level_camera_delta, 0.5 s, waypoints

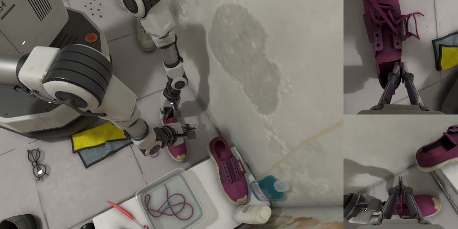R 119 755 278, 72 56 42, 20 41 -89, 2. L 13 882 381, -21 93 -30, -95 -27 -16, 4. Camera 947, 5 91 40, 100 -5 0

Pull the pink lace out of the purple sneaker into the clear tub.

R506495499500500499498 L498501500501501500497
